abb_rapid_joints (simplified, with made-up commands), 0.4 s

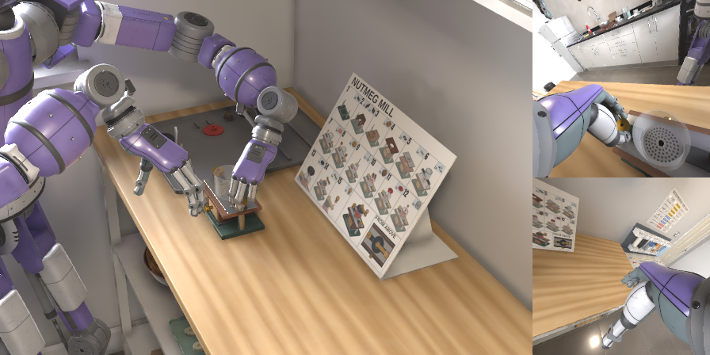R joints 89 50 -61 124 -122 95 -116, 457 -154 316, 0 0 -100, 100 0 0, 96, tips 15 -12 123, 21 106 124, 4 106 125, -13 107 122. L joints 77 48 -80 77 114 -69 -69, 443 191 90, -16 1 -99, 0 100 1, 23, tips 14 -28 125, 24 -66 126, 7 -66 126, -10 -40 65. Torso joints 517. Base. Camera 1050 -1220 1120, -31 79 -54, 93 36 0
T_ROB_R: MoveAbsJ [88.8,50.4,-61.0,123.8,-122.5,95.4,-116.5], v10, fine, tool0;
T_ROB_R: g_MoveTo 96.0;
T_ROB_R: Set_thumb [14.9,-12.0,123.1];
T_ROB_R: Set_index [21.1,105.7,124.2];
T_ROB_R: Set_middle [3.9,106.3,125.3];
T_ROB_R: Set_ring [-12.5,106.7,121.6];
T_ROB_L: MoveAbsJ [76.6,48.0,-80.0,77.2,113.5,-69.3,-69.2], v10, fine, tool0;
T_ROB_L: g_MoveTo 23.0;
T_ROB_L: Set_thumb [14.4,-27.8,124.8];
T_ROB_L: Set_index [23.5,-65.6,125.7];
T_ROB_L: Set_middle [6.5,-66.2,125.9];
T_ROB_L: Set_ring [-9.9,-40.1,65.5];
Set_torso [516.8];
Set_base [0.0,0.0,0.0];

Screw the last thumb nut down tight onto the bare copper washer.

T_ROB_R: MoveAbsJ [88.8,50.4,-61.1,123.7,-122.5,95.3,-116.6], v10, fine, tool0;
T_ROB_L: MoveAbsJ [74.1,53.2,-78.7,84.7,110.6,-59.0,-55.6], v80, fine, tool0;
T_ROB_L: g_MoveTo 5.1;
T_ROB_L: Set_thumb [16.2,-44.0,119.7];
T_ROB_L: Set_index [22.4,-60.0,123.2];
T_ROB_L: Set_middle [5.5,-58.4,122.4];
T_ROB_L: Set_ring [-9.9,-40.2,62.7];
Set_base [0.0,-0.1,0.0];
